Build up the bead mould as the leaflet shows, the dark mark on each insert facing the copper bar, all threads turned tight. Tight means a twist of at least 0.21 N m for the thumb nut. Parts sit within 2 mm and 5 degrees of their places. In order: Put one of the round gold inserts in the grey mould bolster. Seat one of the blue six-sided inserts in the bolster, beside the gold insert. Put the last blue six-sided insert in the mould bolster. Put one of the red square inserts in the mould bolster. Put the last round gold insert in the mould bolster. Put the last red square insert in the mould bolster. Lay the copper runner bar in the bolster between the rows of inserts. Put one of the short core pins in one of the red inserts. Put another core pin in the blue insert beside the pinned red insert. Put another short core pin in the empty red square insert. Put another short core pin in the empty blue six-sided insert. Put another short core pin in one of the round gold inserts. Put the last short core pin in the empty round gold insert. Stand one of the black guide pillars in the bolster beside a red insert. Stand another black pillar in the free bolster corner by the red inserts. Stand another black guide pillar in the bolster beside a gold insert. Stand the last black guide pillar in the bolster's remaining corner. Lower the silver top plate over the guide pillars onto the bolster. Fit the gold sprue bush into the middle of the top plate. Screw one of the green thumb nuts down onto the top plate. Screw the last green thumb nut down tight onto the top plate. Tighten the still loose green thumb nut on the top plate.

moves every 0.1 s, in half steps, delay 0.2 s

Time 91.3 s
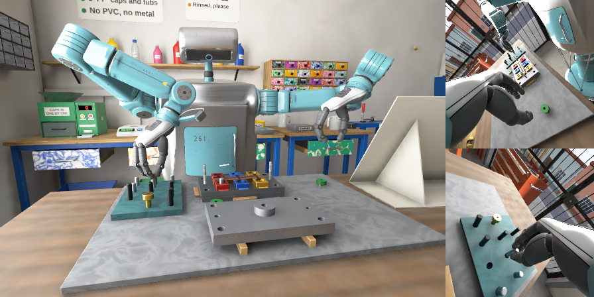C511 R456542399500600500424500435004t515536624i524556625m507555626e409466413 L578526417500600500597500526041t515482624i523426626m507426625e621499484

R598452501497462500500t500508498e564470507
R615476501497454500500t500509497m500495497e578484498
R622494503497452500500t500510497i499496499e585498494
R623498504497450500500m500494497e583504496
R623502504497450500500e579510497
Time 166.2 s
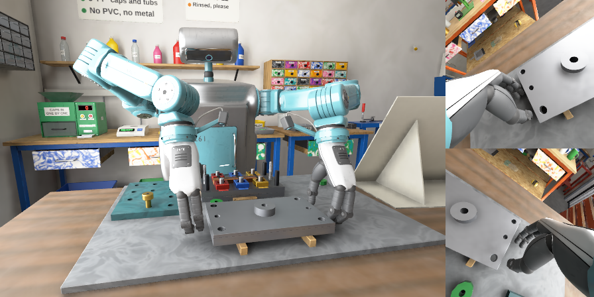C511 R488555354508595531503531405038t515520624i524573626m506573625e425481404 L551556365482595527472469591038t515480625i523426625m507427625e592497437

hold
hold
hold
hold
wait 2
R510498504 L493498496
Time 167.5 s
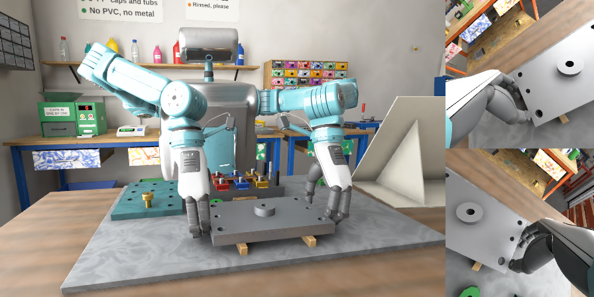C511 R491556355507595531502531405038t512520624i521573626m506573625e429482404 L548556364483595527470469590038t512479624i521426625m507427626e589497435

R525496508t507500501e504514496 L472494497
R524486507t508499501 L472486497t508501500i504501500
R524474510t509498501i506498500 L472474500t509502500
R523452520t510498501i506497499 L470452510t510503501i505503500
R520432534t511497501i506496499 L469432526t511504501i505505500
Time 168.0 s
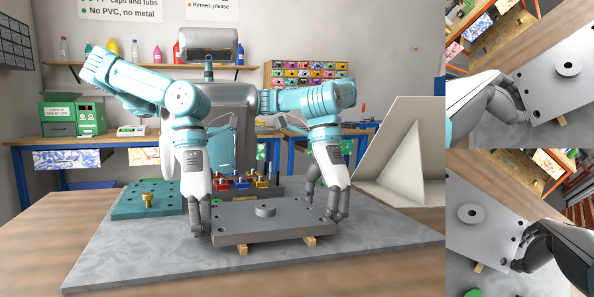C511 R492555355507595531501531405037t510523624i520576626m506573625e429483403 L548555364483595527469469590037t510477624i520424625m507427626e589496435

R514420559t511496501i506495499 L463420551i506505500
R510420583t512495500i505495499e465434527 L459420575t512504501i506506500e527456530
R506436607i505494499e459434533 L455436596t512505501e533456541
R503454619t513495500e458446531 L454456609t513505501i506507500
R502474623t513495501i505494500e462456530 L452476613t513505501i506507499
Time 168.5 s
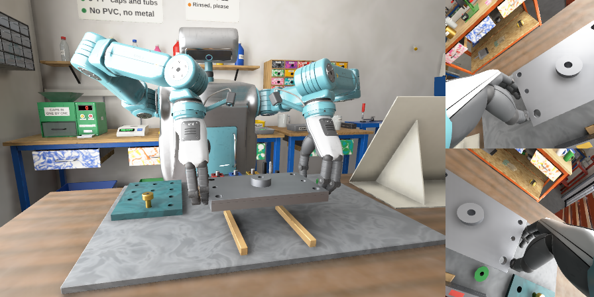C511 R489540366507595531500531405037t512522624i522575625m506573625e420470409 L546540376483595526468469590037t512478624i522424626m507427626e596487442

R502484620t514495501e470464527 L454486612t514504501
R503488616i506494500e477466526 L455490608t514504500
R505488606t515496500e486472523 L458492599t514503500i506505499
R509492585i506495499e494478517 L462496578i506505499
R514496559t515497500 L466498551t515502500
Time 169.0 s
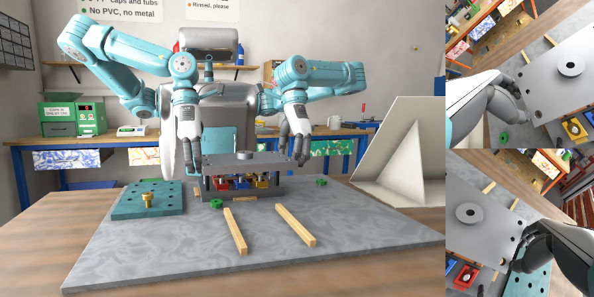C511 R484537395506595531500531405038t513520624i523573626m506573625e410461416 L541537404484595526468470590038t513480624i523427626m507427626e605484453

R520494531 L470496524
R523494517
Rt515498500i505497499 L475494500t515502500
Rt515499500
hold
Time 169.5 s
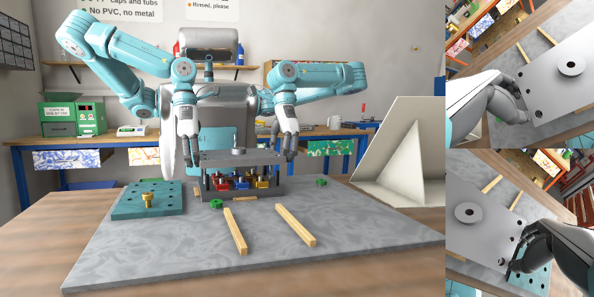C511 R482538405506595531500531405038t514519624i524572625m506573625e409459418 L539538414484595527469469590038t514480624i524427625m507427626e607484455

Lt515502500
Rt516498501
Lt516501500
Rt516498500
hold
Ri505496500
R524490504 L477494497i504505499
R520490503499494496500t517498500 L483496500497504508500t516502499
R518494501 L486500500
R520502503 L484506499t516501499
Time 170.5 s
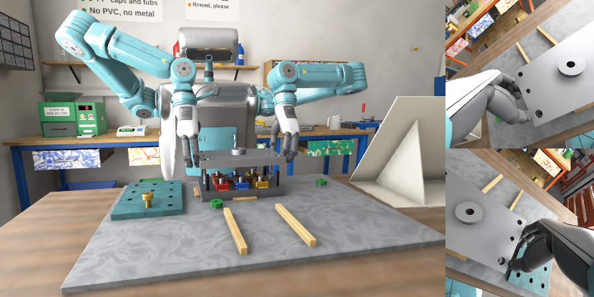C511 R481538405506595532501531405038t515520625i525573626m506573625e409459417 L540538415483595527469468590038t515480624i524427625m507427626e607484456

R520508503t515499499 L480510497
R518506504t514499499i503497499 L480508497
R520500503i502497499 L482502499
Li502504500
Lt514500500
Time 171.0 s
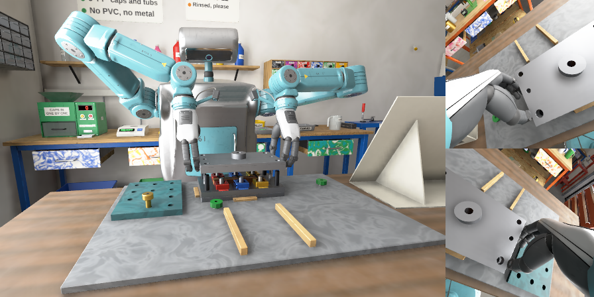C511 R481541405505595532502532405038t516519624i525573625m506573625e410461416 L540541415482594527470468590039t516480624i525427625m507427626e608486456

Rt513500500
R520492506i501498500 Li502504499
hold
Lt513500500i502504499
Li501504499
Rt513499499
hold
R520494503 L482494496
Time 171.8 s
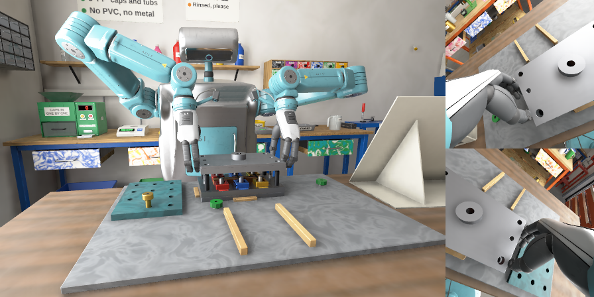C511 R482541405505595531502531405038t516520624i524574626m506573625e410461416 L540542415482594528470468590038t516480625i524427625m507427626e608486456

R520496503t513499500 L482498496494504503500
R518502504 L482504496t513501500
R520508506i502496499 L482510499
R520514506 L482516499
R518518504t513499500 L482520499
R518520504 L482520496t513501500
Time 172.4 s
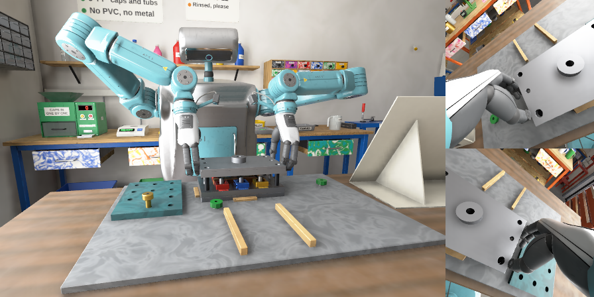C511 R482544405505595531502531405038t515520624i524573625m506573625e411462415 L540545415482595527471469590038t515480625i524426625m507427626e608488455

R518518504 L483518497t512501500i502505500
R520512503 L483514497
R520508503t512499500e514498497 L482508499
L482504499
R518502504499498496500
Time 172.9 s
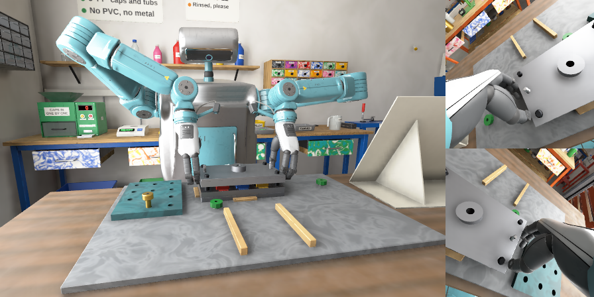C511 R482550405506595531502531405038t515520624i523572625m506573625e412464413 L540550414482595526471470591038t515480625i523428625m507427626e608491455

Ri503498500 L482504499500502503500t512499500i503503500
Ri503499500 Lt512499499
Lt512498499
Rt512501500i503499500
Lt511497500i504502500
Ri503500501 Li504501499
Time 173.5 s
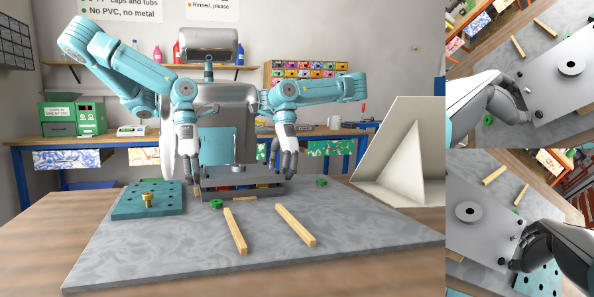C511 R482550405506595530502530405038t515519624i523572625m506573625e412464413 L540550414482595526470470591038t515481624i524428625m507427626e608491455

Rt512501501
R514500503t512499501i503502500m500502500 L487502501t511499500i504498499m500498500
R504500501i504503500 L496502501t511500500
R494500500t511499500 L506502500i503498500
R487500499i503503500 L511500500t509501500
R487492496t507498500i501503500 L513490501t506501500i502498501
R492480497t503498500i498501500 L508474500t503500500i498498501
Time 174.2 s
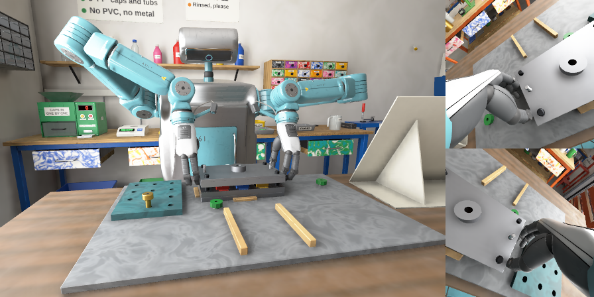C511 R480550405507595531504530405041t521519625i527575626m506575625e409464414 L541550415481595526472469591041t521481624i527426625m507425626e610492457

R494470494499498499500t500498500i497500500 L507450501497504500500t499500500
R491470489496496499500t497499500 L511428503494510500500t496500500i497500500e510468527
R482478470490490499500t493500500 L527416504490522501500t493500500e519474549
R466490449484480499500t492501500 L545414506484536501500t493500500e530488572
R453498428477472500500t494501499 L561430507480548500500
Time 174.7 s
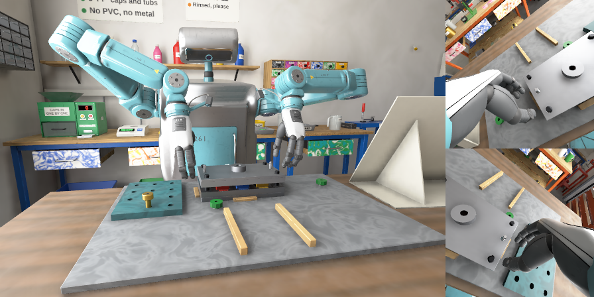C511 R477544402507596527508527404043t521517625i524576626m506575625e404463417 L545536415483596523480473594042t520481624i524424625m507425626e613487464

R446500415472468500500e426540514 L569454507477556500500
R445500414472466500500e426554514 L574478505477562497500
R447500420476468501500e432556514 L576492505477564494500
R457502435480474503500e451550510 L574498505479562493500
R472506458486484503500e467534507 L571500505482560493500
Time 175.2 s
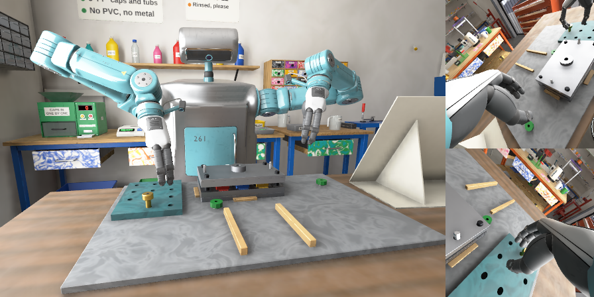C511 R463543380502600507535506406042t515518624i524576626m506575625e386473421 L563525416492599511529492596041t515481624i524425625m507425626e621494487

R486516477492492503500 L561502504486552492500
R494526492496496501500 L544506504490538493500
R499528499 L525506503494522494500
R500520500 L511504500497510497500
R500512500
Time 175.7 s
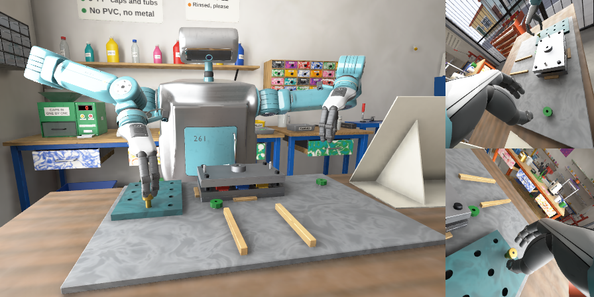C511 R459548374500600500542500409042t515518624i524576626m506575625e382480421 L577526416499600500563500578041t515481624i524425625m507425626e622498496

L501502501
hold
hold
hold
hold
R500498500500502500500t500504500i500494500m500495500
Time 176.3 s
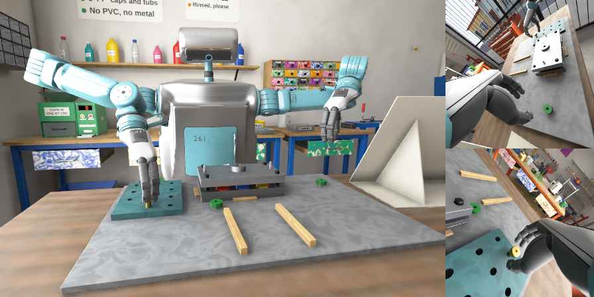C511 R459550374500600500542500409042t515518624i524576626m506575625e382481420 L578526417500600500564500577041t515481624i524425625m507425626e622498496

R499498501
R499500501500502500500t500504500i500494500m500495500
Rt500504500i500494500m500495500
Ri500494500m500495500
Rt500503500i500494500m500495500
Rt500504500i500494500m500495500
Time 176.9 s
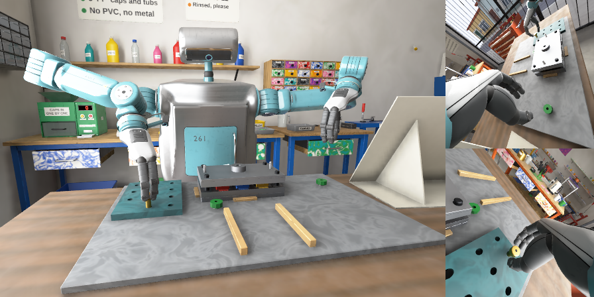C511 R459550374500600500541500409028t516524624i524567626m506567625e382481421 L578526417500600500564500577041t515481624i524425625m507425626e622498496

Ri500494500m500495500
R500500500500498500500t499504500i499499500m500495500
Rt499504500m500494500
Rt500503499i499496499m500498499
Rt501510497i499492498m500495497
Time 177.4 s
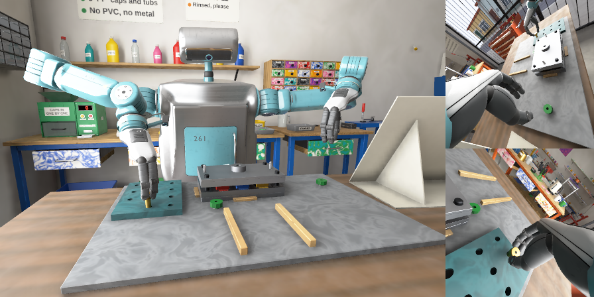C511 R459549374500600500542500409019t515527624i524562626m506561626e382481421 L578526417500600500564500577041t515481624i524425625m507425626e622498496

R500498500t502517495i499489497m499492496
R500494500t502518495i499491497m499492496
R500478500t501515496m500493497
R500460500t501511497i499493498m500495498
R501434501e499468516
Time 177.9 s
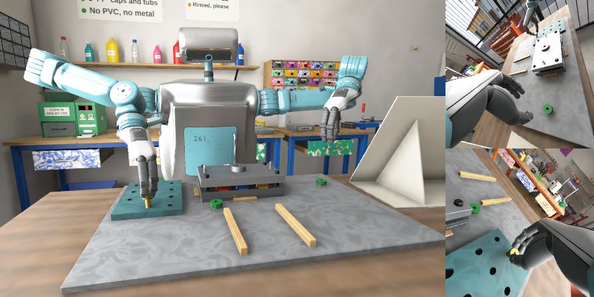C511 R459547374500600500542500409001t516539621i523554624m506556623e382480421 L578526417500600500564500577041t515481624i524425625m507425626e622498496

R507414504t500502500i500497500m500498500e501458518
R516424510t499492504i501502502m500502503e511462511
R513462507t499495504i501500502m501500503
R506492503t499498502i500498501m500499502
Rt500504500i500497500m500496500 L499500499
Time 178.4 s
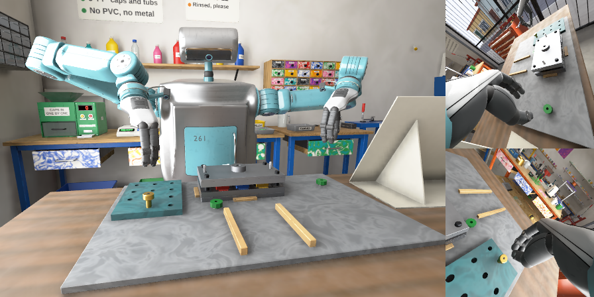C511 R461531376500600500542500409003t515536624i524553625m506555625e383472424 L578526417500600500564500577041t515481624i524425625m507425626e622498496

Rt500506500
R500500500m500498500
Rt500504500
Rt500507498i499496499m500496499
Rt501514494i498492497m499492496
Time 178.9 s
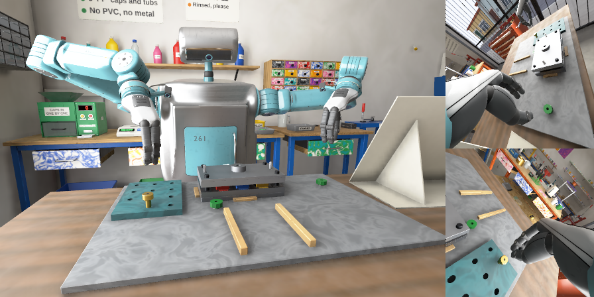C511 R461531376500600500542500409000t515541625i524551625m506551625e383472424 L578526416500600500564500577041t515481624i524425625m507425626e622498496

Rt501511496i498494498m499494497
Rt500502499i499499499m500499499
hold
hold
hold
